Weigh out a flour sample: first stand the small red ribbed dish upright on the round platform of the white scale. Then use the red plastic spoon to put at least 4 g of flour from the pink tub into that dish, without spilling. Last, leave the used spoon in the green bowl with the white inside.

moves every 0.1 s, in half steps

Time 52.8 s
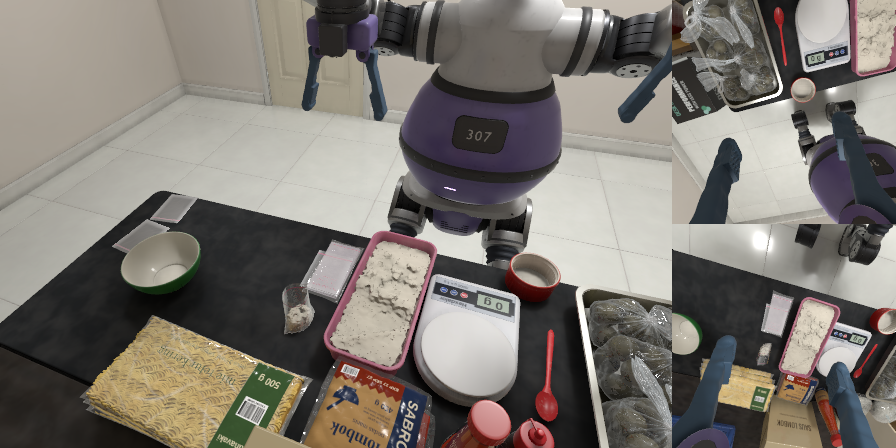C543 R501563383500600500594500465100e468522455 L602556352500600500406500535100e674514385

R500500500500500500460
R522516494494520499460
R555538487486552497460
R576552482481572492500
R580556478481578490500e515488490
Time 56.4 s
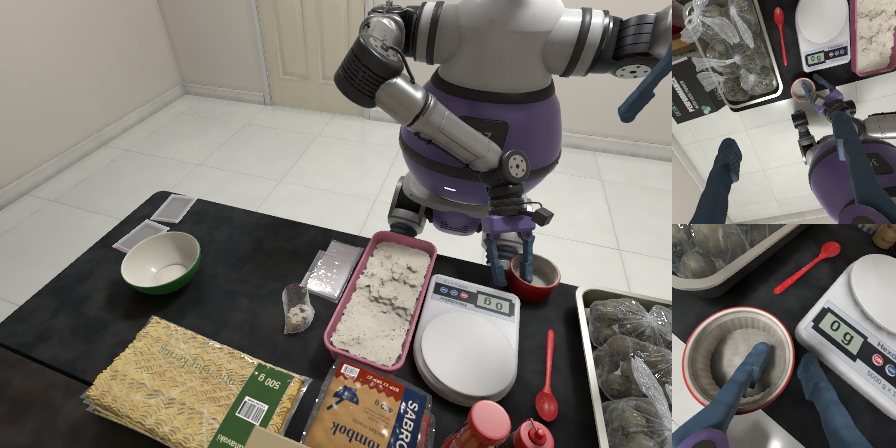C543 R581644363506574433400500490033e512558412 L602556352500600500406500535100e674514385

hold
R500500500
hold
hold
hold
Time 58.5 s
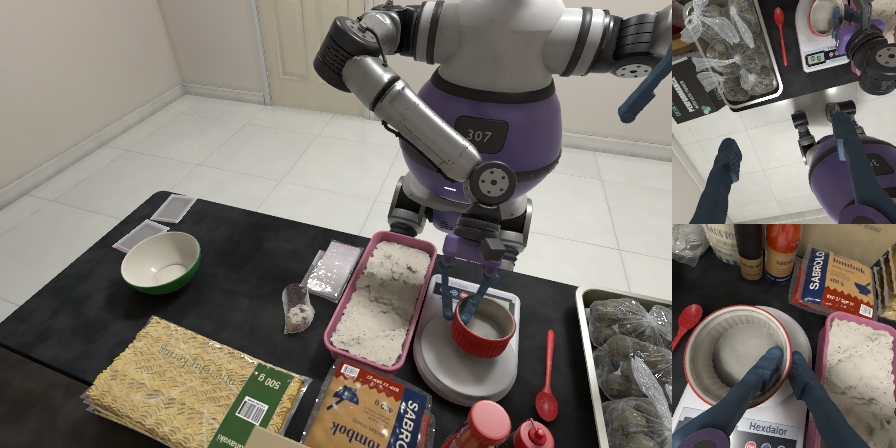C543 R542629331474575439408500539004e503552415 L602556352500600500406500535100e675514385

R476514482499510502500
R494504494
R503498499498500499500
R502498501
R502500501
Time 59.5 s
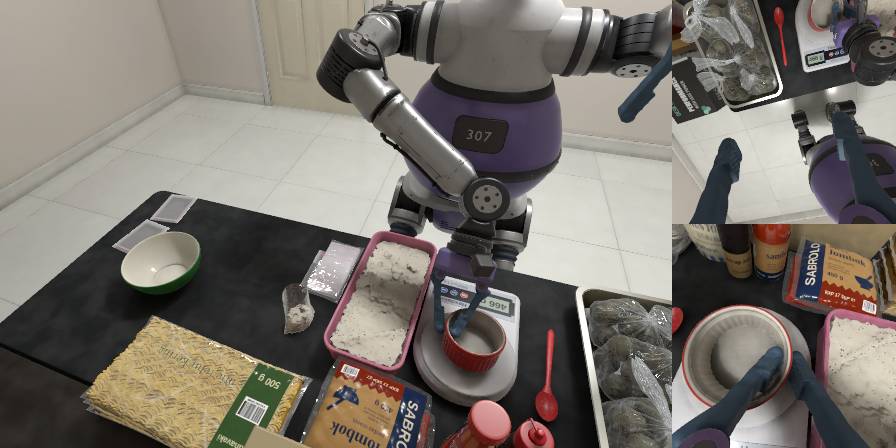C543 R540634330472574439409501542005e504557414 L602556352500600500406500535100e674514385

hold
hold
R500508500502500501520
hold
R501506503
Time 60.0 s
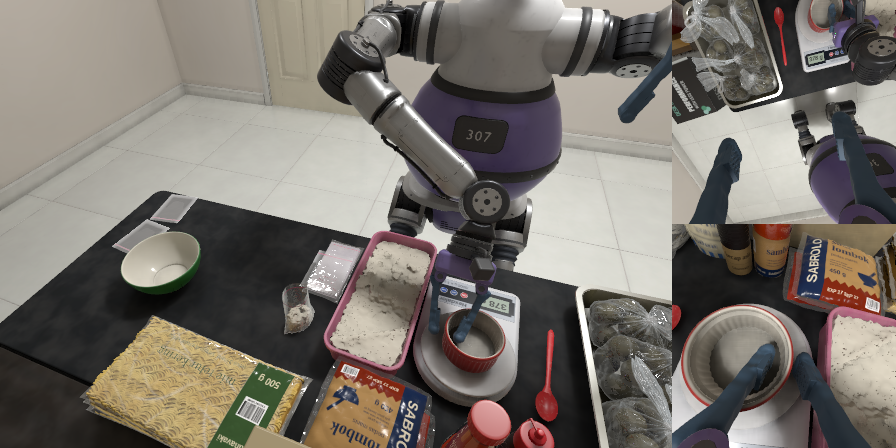C543 R540635330472575440409500542026e505558414 L602556352500600500406500535100e674514385

hold
hold
hold
R500464500
R506430497497498501500
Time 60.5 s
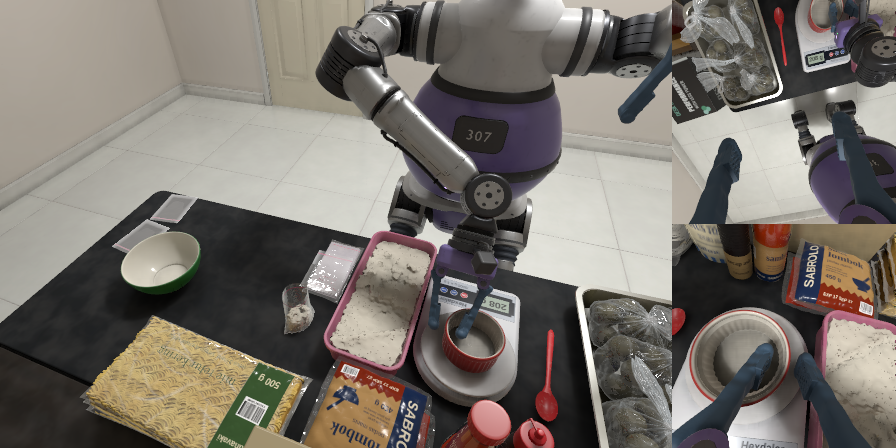C543 R540629330472574439409500542026e504556414 L602556352500600500406500535100e674514385

R538438489497494501500e520468497
R572470480499488502500e551488486
R594490474497486501500e566504483
R598496474496484500500
R602498476496484500500
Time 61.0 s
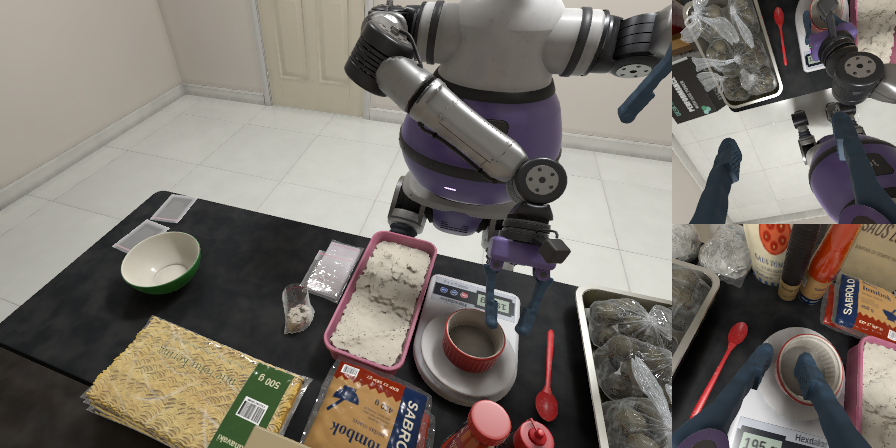C543 R562623324479573434405500530026e517553412 L602556352500600500406500535100e674514385

R600502475496484503500
R593516475496484503500
R580532478496486500500e561554497
R548556487e540566501
R516570495e518572505
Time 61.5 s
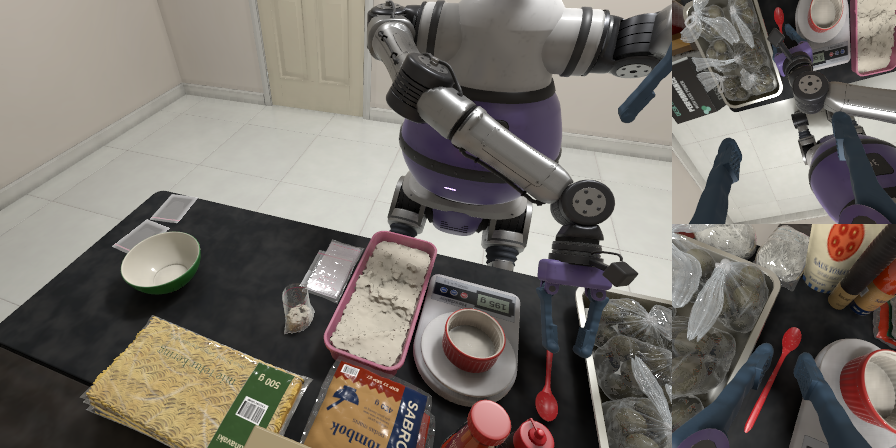C543 R582632319486571431402500520026e535566410 L602556352500600500406500535100e674514385

R501548498498498499500
hold
hold
R500502500
hold
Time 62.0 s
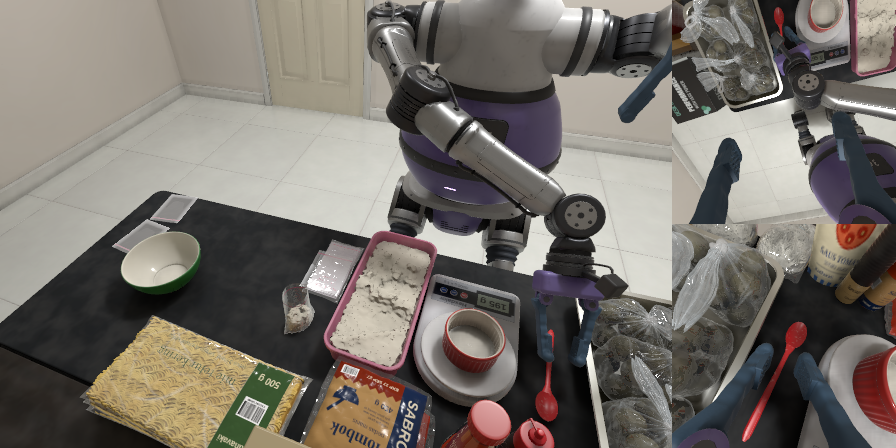C543 R582636319487571430402500519026e535572411 L602556352500600500406500535100e675514385

R500504500
R500518500
R499534497
R500540496
R499538497
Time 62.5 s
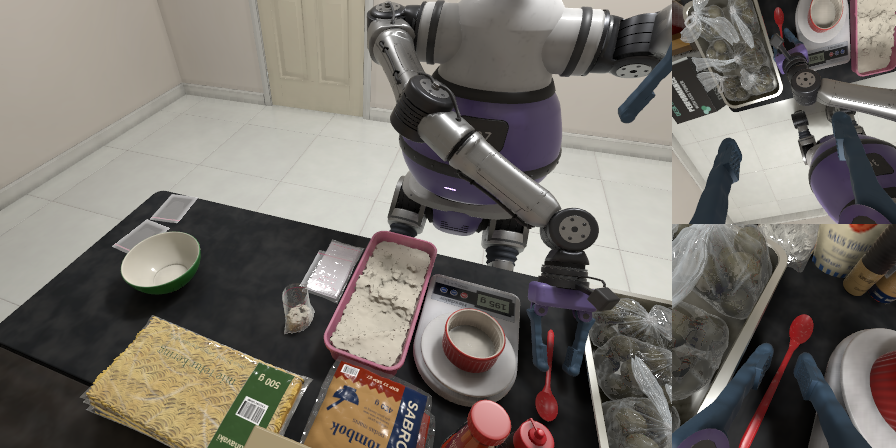C543 R582644318486571431402500519026e537576412 L602556352500600500406500535100e674514385

R498528499e509534505
R500522500e504534505
R500514500500502500500e504520505
hold
hold
hold
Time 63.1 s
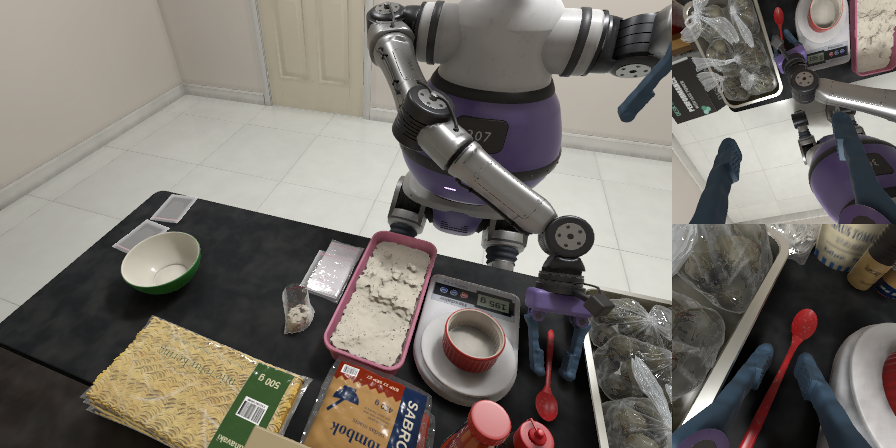C543 R582646318486570430402500520026e538582413 L602556353500600500406500535100e674514385

R500510500500500500490
R500510500502500501490
R500510500503500499490
R498508499501500498484
hold
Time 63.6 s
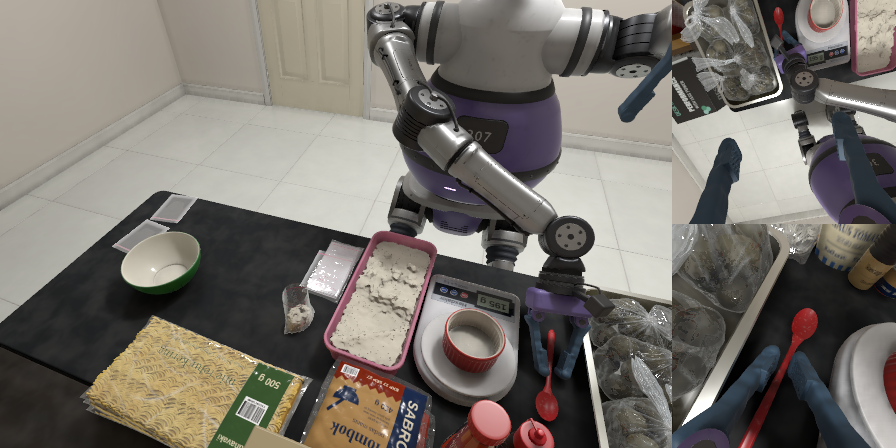C543 R581647318486570430402500520007e538582413 L602556352500600500406500535100e674514385

hold
hold
hold
R500468500 L525500475
R500430500 L552502451
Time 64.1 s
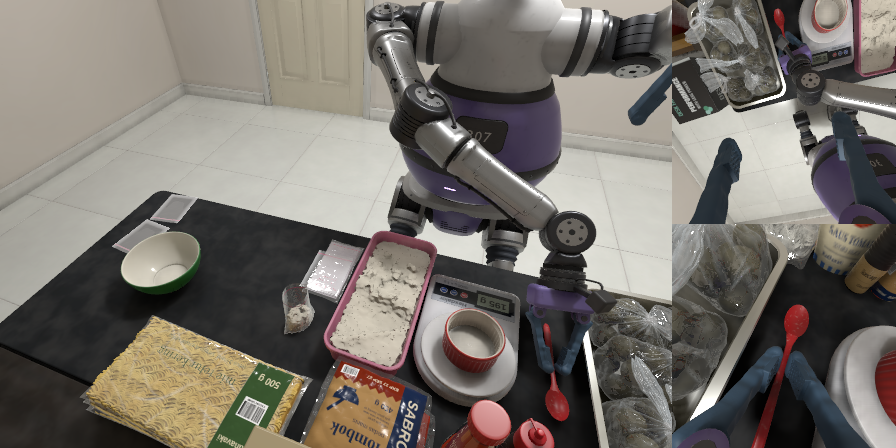C543 R581642318486570430402501520006e537580412 L606556349500600500406500535100e676515385

R499410497 L563502443
R498408504502500501500 L557500449e522510501
R482414520504502500500 L533500468
R469426540508502498500 L510500490
R451452560515502494500
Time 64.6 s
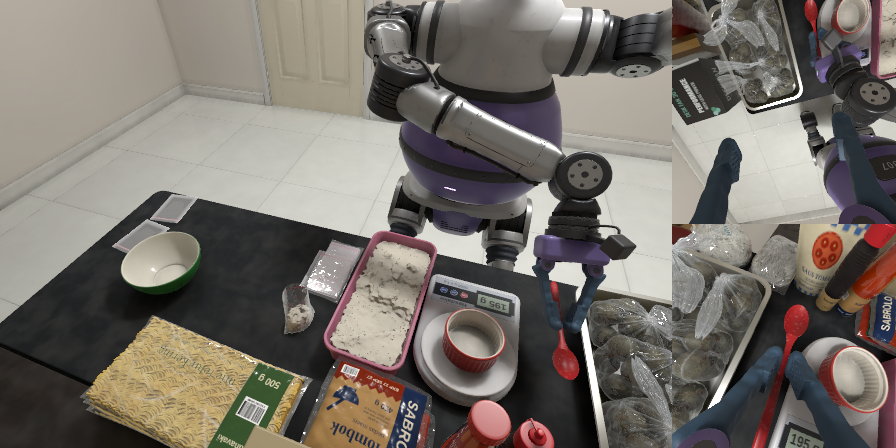C543 R577619324487574434402501520006e525565410 L616556340500600500406500535100e680518385

R439478574517504493500
R435490583519504494500
R434492585519504494500
R434494585520504493500
R433496582522504494500
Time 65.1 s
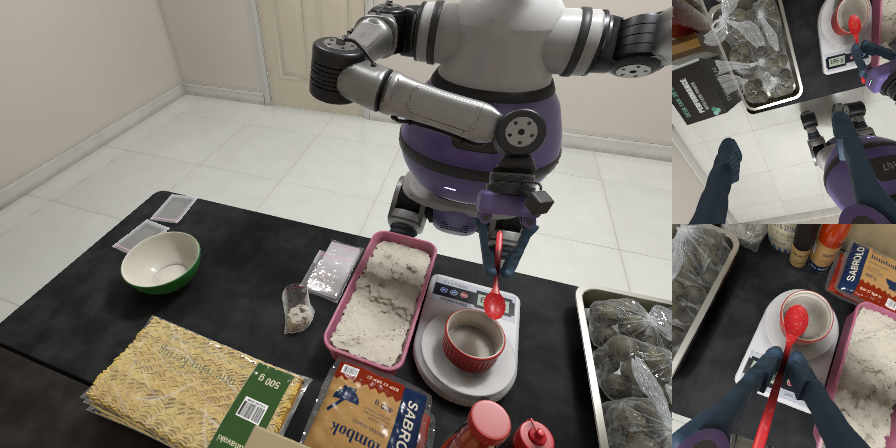C543 R559616347490584447403503524006e499559416 L616556340500600500406500535100e680517385

R433494582522504494500
R433494582520504493500e421488546
R432494584519504494500e425484550
R432496584519504494500 L500500500
R433500582522504494500
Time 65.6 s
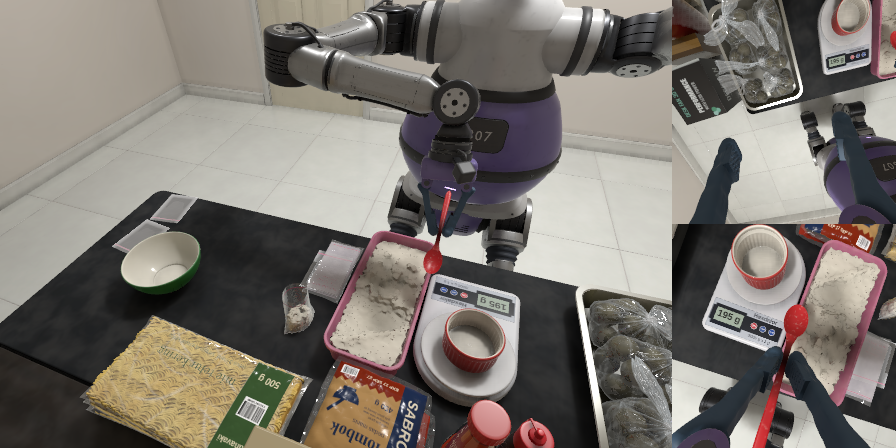C543 R540614369494592462404505527005e477556429 L616556340500600500406500535100e680517385

R435508578522502494500
R439528574522502494500
R447544564520504493500
R467534539514504496500
hold
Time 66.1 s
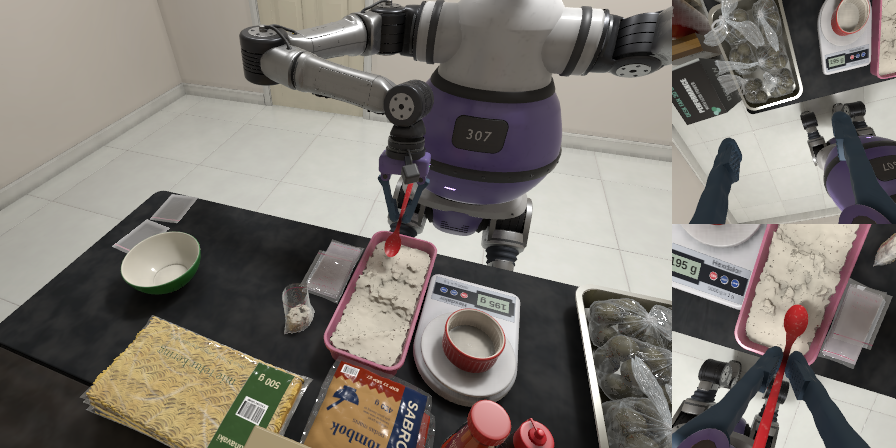C543 R527620385499597477405506530005e463560443 L616556340500600500406500535100e680517385

hold
hold
R495524493
R492544486
R492546482
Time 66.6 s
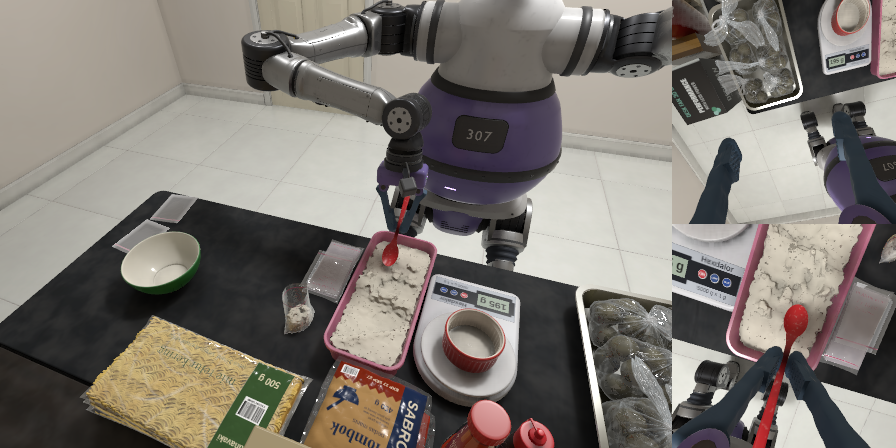C543 R526627383498597477405505531005e463562443 L616556340500600500406500535100e680517385

R492538477497500501500
R490532476e507510492
R488526475497500501500e507504492
R488522475494500503500
R489522474488500505500
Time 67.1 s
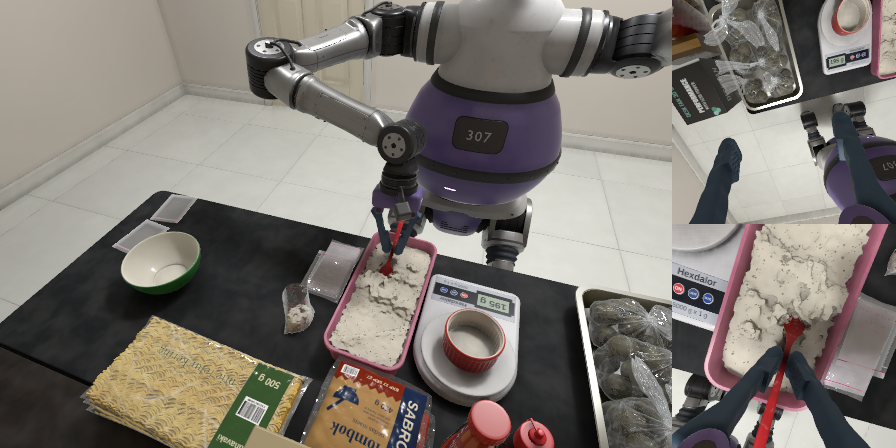C543 R524634376496596473405505530005e465566441 L616556340500600500406500535100e680518385

R491518475483500507500
R490514476476500510500
R490504481471500512500
R492494485468500512500
R496486491470500513500
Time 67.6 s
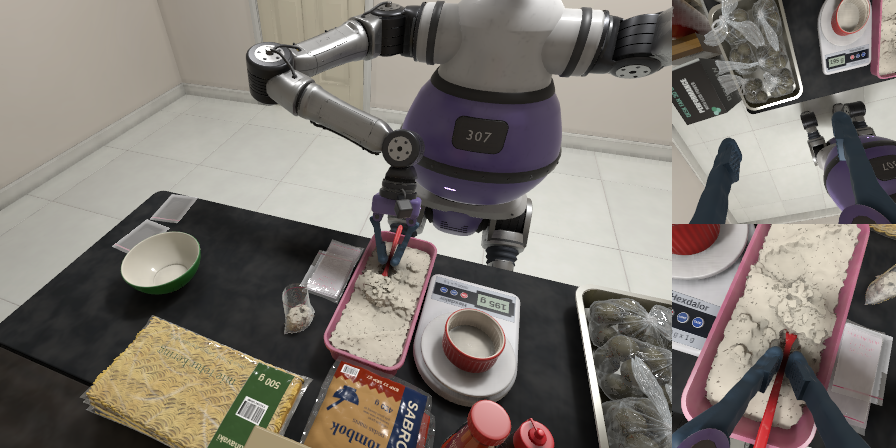C543 R521636370487586451404503529005e464568441 L616556340500600500406500535100e680518385

R500480496473500513500
R499470497476500510500
R498464499482502508500
R499460497485500506500e500482500
R499460497487500507500
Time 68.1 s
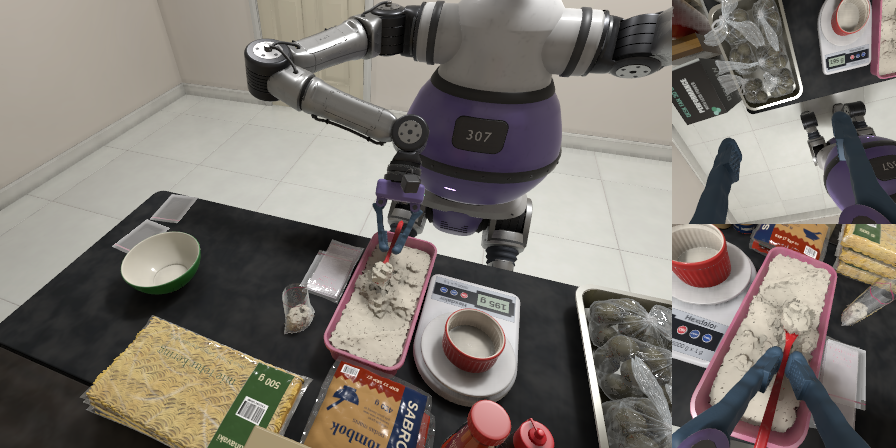C543 R521626370481574435404500529005e464567442 L616556340500600500406500535100e680518385

R498474499492500502500
R498492499497500501500
hold
hold
hold
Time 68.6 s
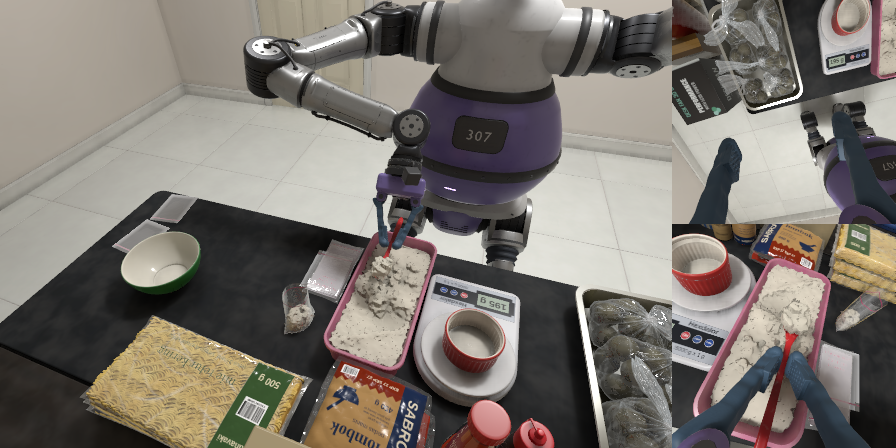C543 R521624370480572434404500529005e463566443 L616556340500600500406500535100e680517385

hold
R517496486500492500500
R531492472500484500500
R537490465498482499500
R537490465498480499500
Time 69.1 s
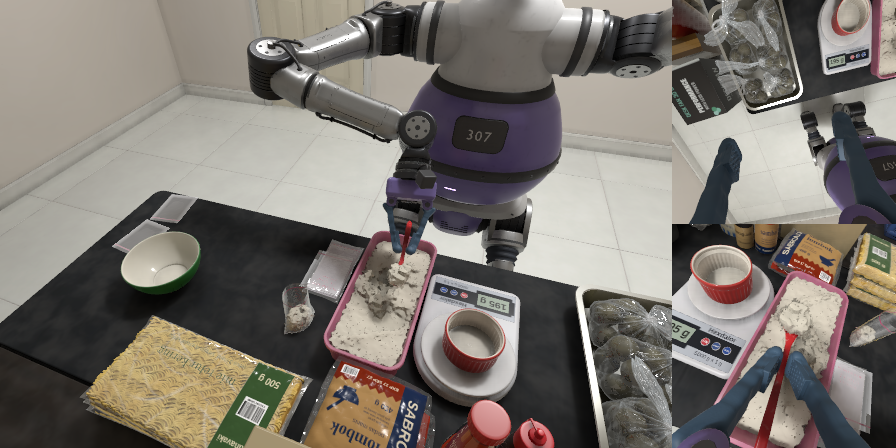C543 R528623364487572432402500518005e466566440 L616556340500600500406500535100e680517385

R539492462500480500500e520488476
R541494458500478500500
R543498459500478500500
R543500459500478500500
R544500456500476500500
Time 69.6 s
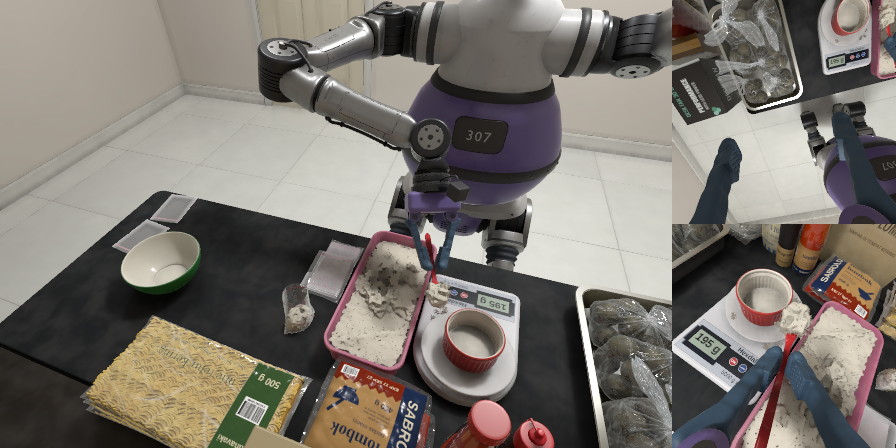C543 R539622352501572431400500498005e472564433 L616556340500600500406500535100e680518385

R544500456501476498500e528494474
R542500457501476498500e527492476
R539500457501478498500e526496478
R528500470505486487500e513502489
R516498484511494476500
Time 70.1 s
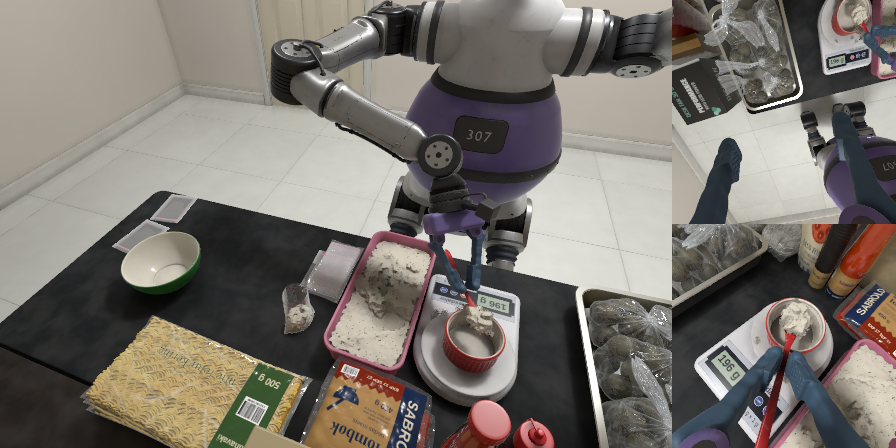C543 R549622342518574435402507480005e479563427 L616556340500600500406500535100e680517385

R504496493513500471500
R499498497515502467500
R498498499515504467500
R498498499515504467500
R498498499515504467500
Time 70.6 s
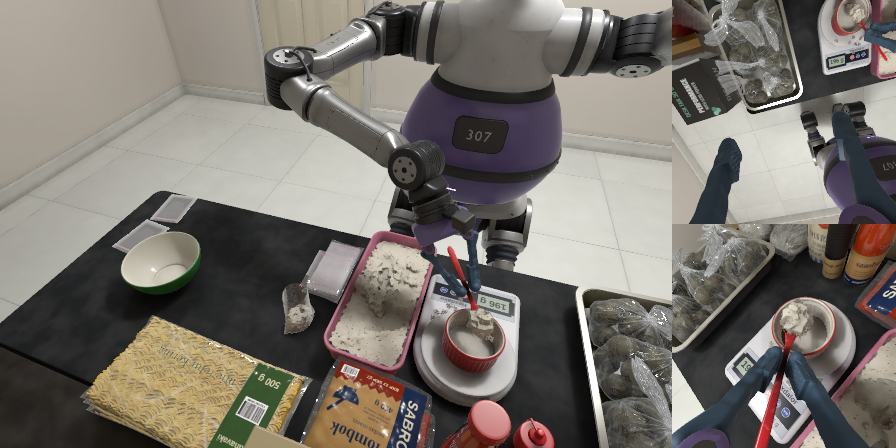C543 R549621341540574445409539486005e475567430 L616556340500600500406500535100e680517385

R498498499515504467500
R498498499515506467500
R499498497514508466500
R499498497514508466500
R498498499514508469500
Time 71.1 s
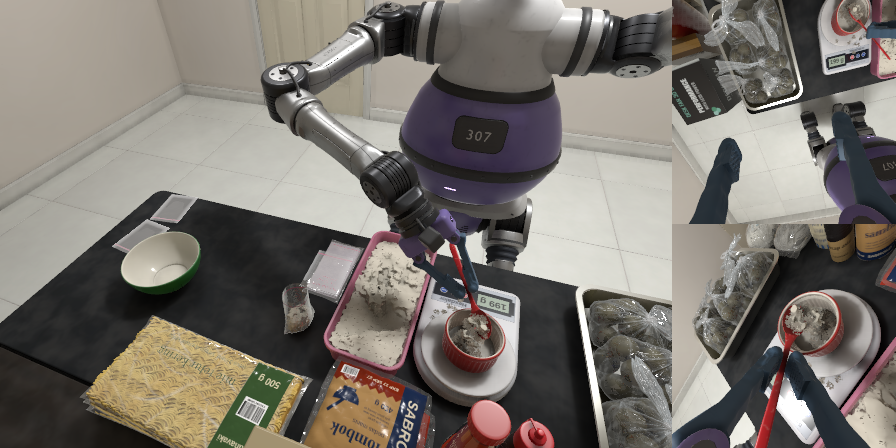C543 R549621341558566452425566499005e473576433 L616556340500600500406500535100e680517385

R498500499514510469500
R499498497514510469500
R499498497514510469500
R500498500514510469500
R498498499515512467500
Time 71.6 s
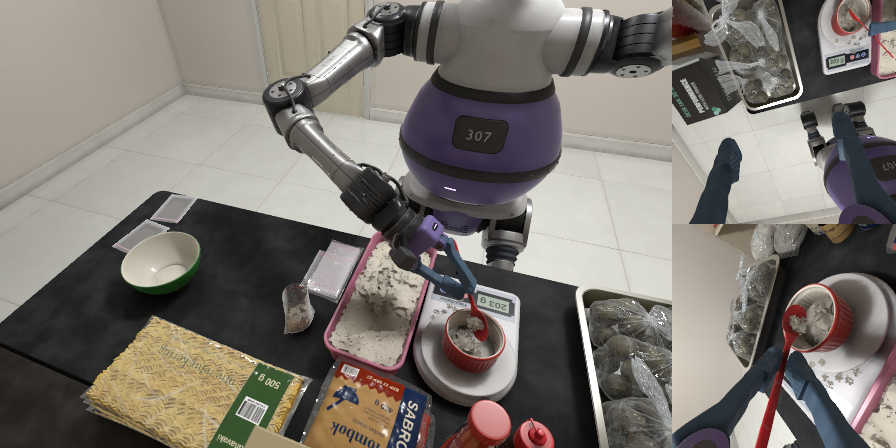C543 R549620340571553454448584517005e473585436 L616556340500600500406500535100e680517385

R499498497517512468500
R499500497516510470500
R499498497513510471500
R498498499508506481500
hold
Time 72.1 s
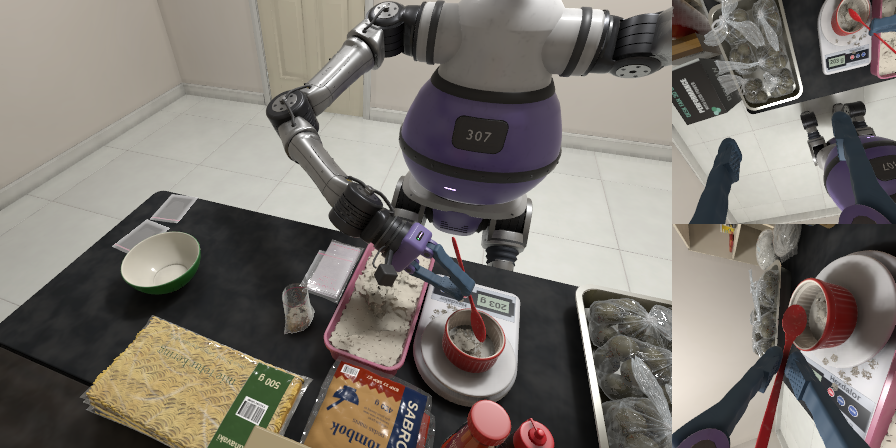C543 R548620340579541454471591530006e474592439 L616556340500600500406500535100e680518385

hold
hold
hold
R489472503506504515500
R475446509513506527500
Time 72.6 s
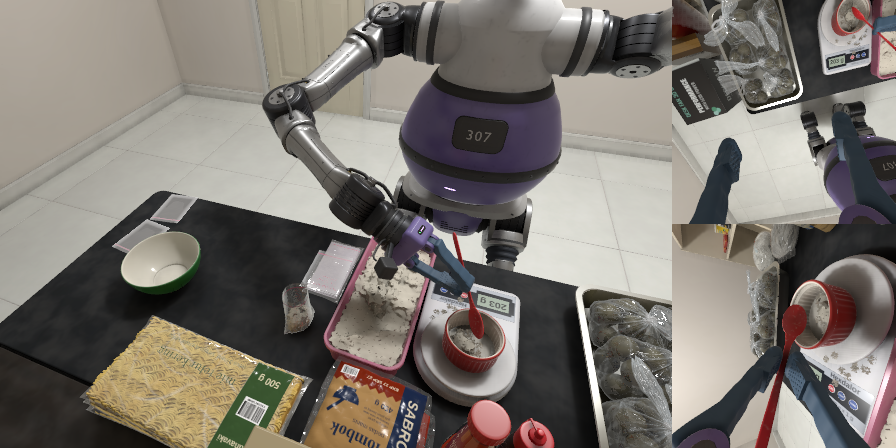C543 R547615340575548454465587533006e472588438 L616556340500600500406500535100e680518385

R456442515514506533500
R442454519515506531500
R424474523512506525500
R415490527509504521500
R410498528508502518500
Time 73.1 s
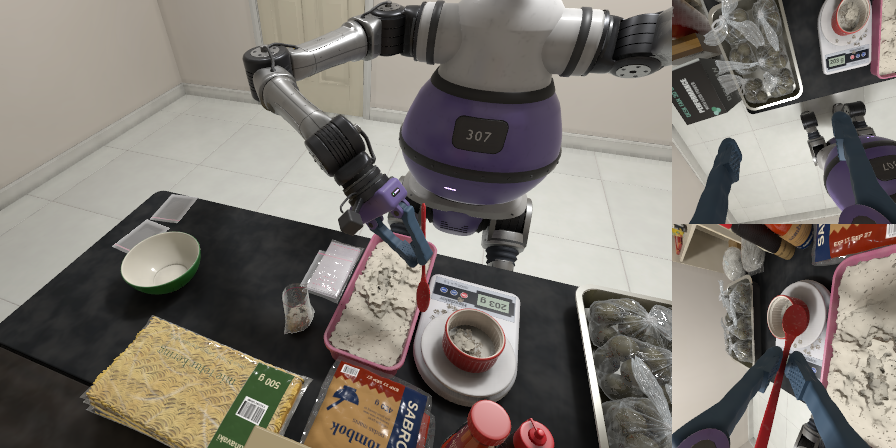C543 R527607346558569456447572545006e464569443 L616556340500600500406500535100e680518385

R408500527508502518500
R410500528508502518500
R410500528508504518500e478474532
R410500528508504518500e481476531
R410502528508504518500e484480530
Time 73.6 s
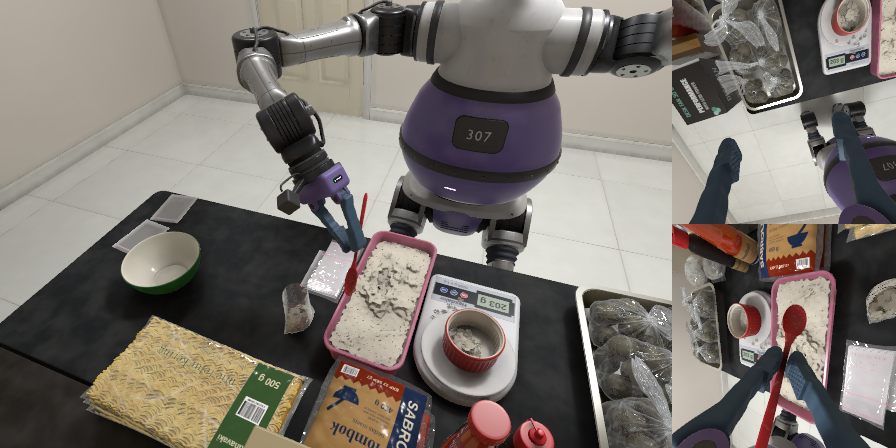C543 R502607354544581460437559551006e457563452 L616556340500600500406500535100e680517385

R410502528509504516500
R408502527509502516500
R408502527508502518500
R411502527508504518500
R411500527508504518500
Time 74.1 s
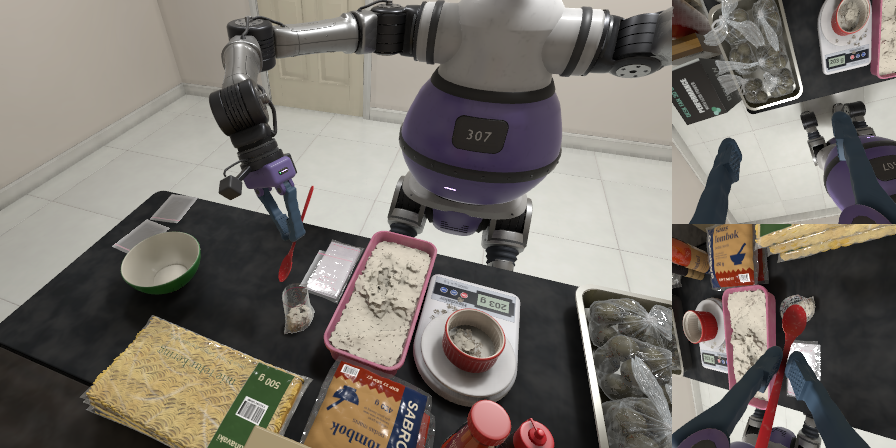C543 R476608362529590466431544557006e453560460 L616556340500600500406500535100e680517385

R410502528508504518500
R410502528508504518500
R408502527507504520500
R408502527508504518500
R411504527508504518500
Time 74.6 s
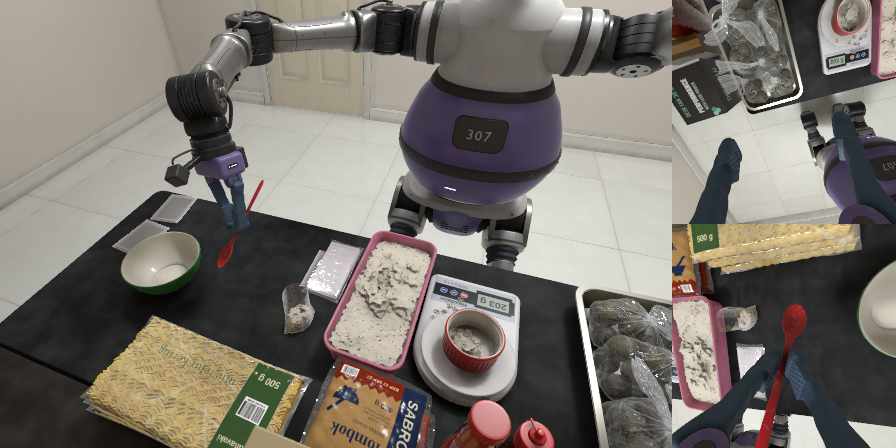C543 R451608369512595472427527563006e452558464 L616556340500600500406500535100e680517385

R411506527508504518500e499488506
R410506528507504517500
R413514526507504517500
R419530524507502517500
R430544521506502515500
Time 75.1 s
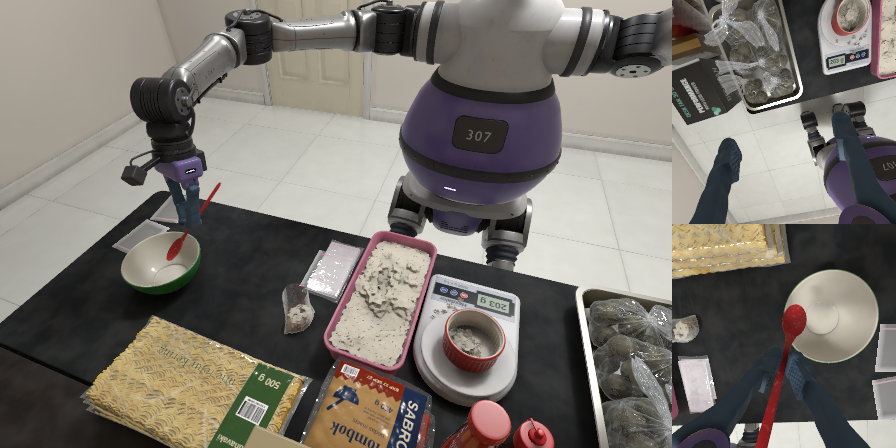C543 R427613376496598478426511566006e451557465 L616556340500600500406500535100e680518385

R438554519505502512500
R446560516505502512500
R451560514503502511500
R473538508
R492512502
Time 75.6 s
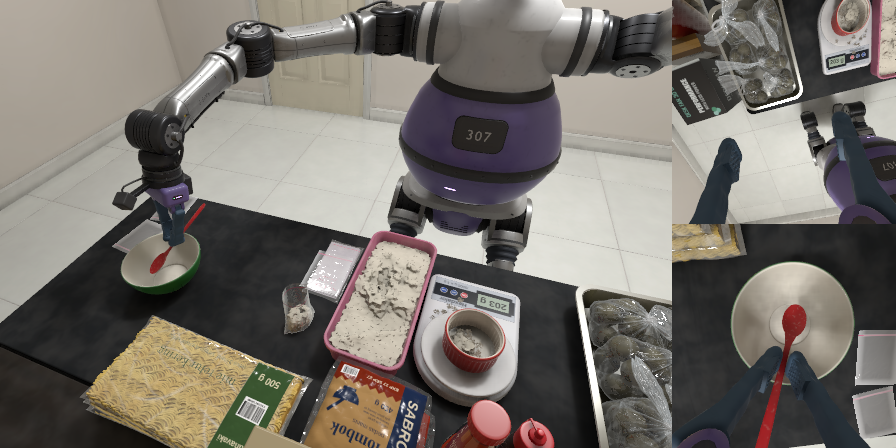C543 R415627380488598481426504567006e452563464 L616556340500600500406500535100e680518385

hold
hold
R500512500
R499524497499500502500
R499528497498500504500
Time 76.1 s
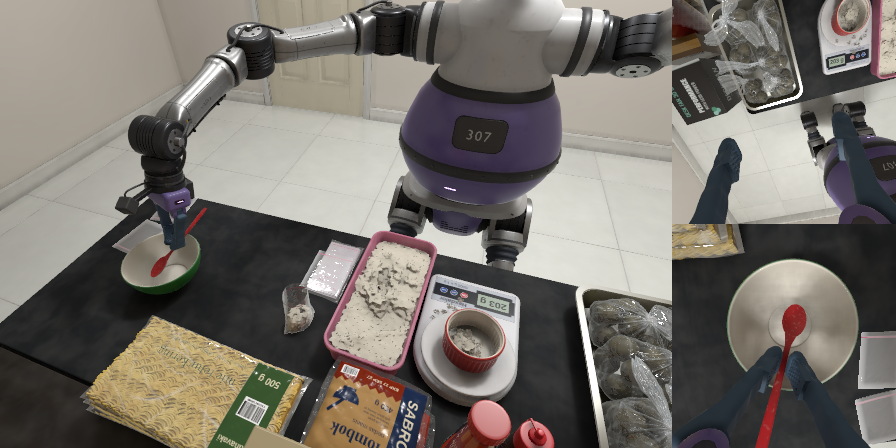C543 R415630379487597481426503567006e452564464 L616556340500600500406500535100e680518385

R500528500
R500528500497500501500
R499526497
R500518500499502502500
hold
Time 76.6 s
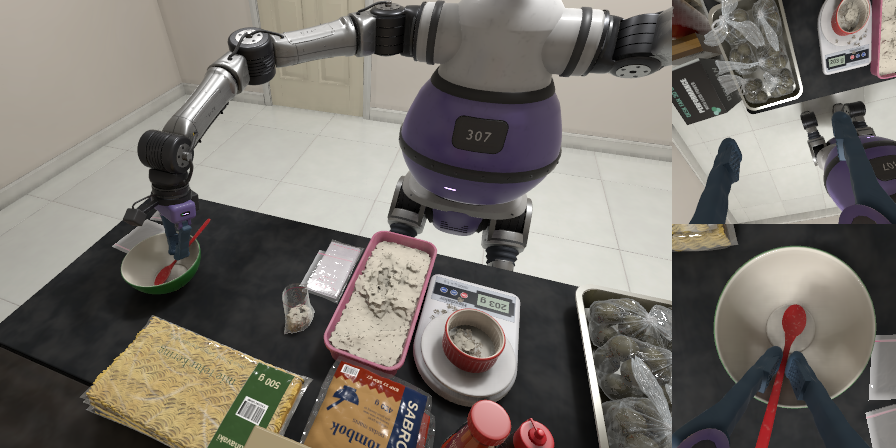C543 R415636379486597480426503568006e452567464 L616556340500600500406500535100e680518385

hold
R500500500
R500500500500498500514
hold
hold
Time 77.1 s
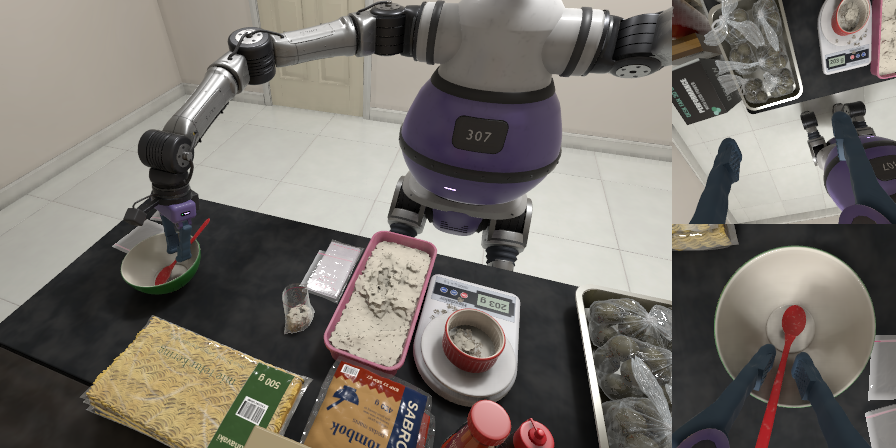C543 R415636379486597480426503567020e452567464 L616556340500600500406500535100e680518385

hold
R500496500
R503474504
R504450505
R505438507
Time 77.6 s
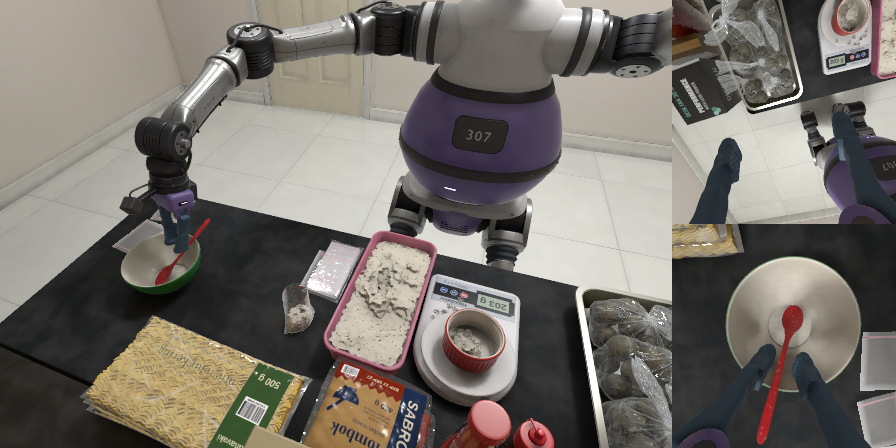C543 R416628380486597479426503567020e451564466 L616556340500600500406500535100e680518385

R509436509
R513436514e494470524
R516434518e494468524
R516434516
R515440515
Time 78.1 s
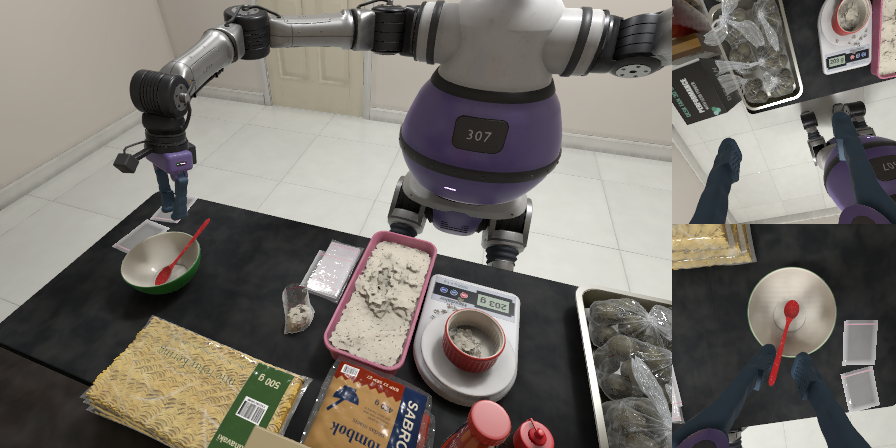C543 R420610384485597479426503567020e449557472 L616556340500600500406500535100e680518385

R510462507
R503488504
hold
hold
hold
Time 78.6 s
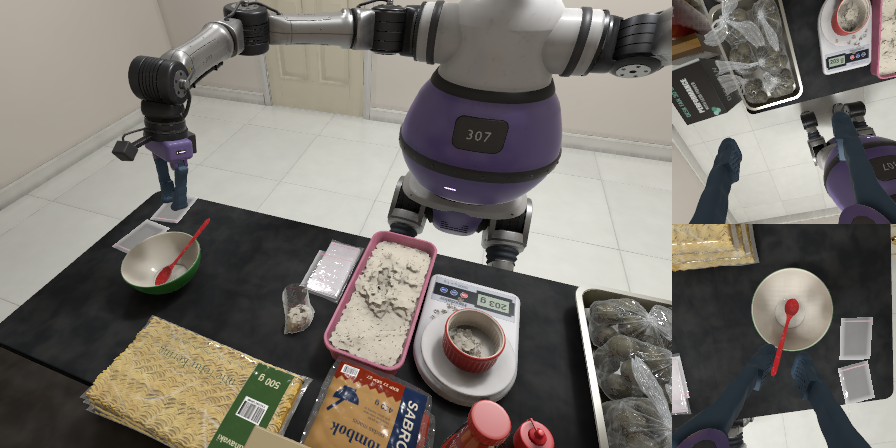C543 R420607385486597479426503567020e449555474 L616556340500600500406500535100e680517385

hold
hold
hold
hold
hold
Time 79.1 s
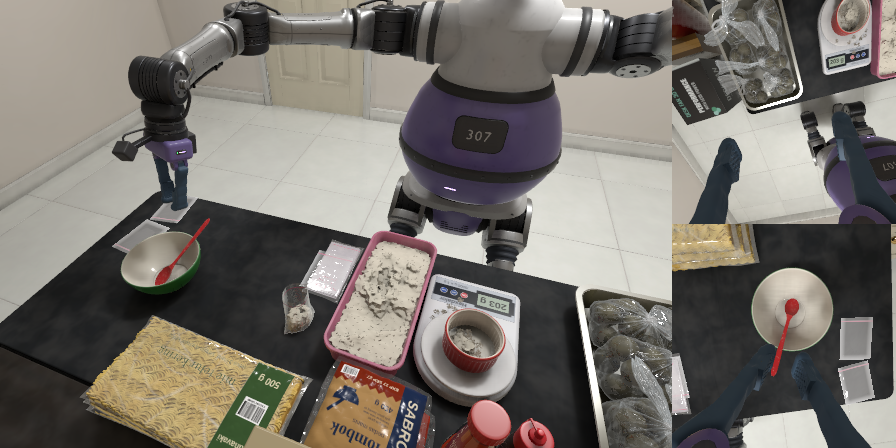C543 R420607385486597479426503567020e449555474 L616556340500600500406500535100e680517385

done
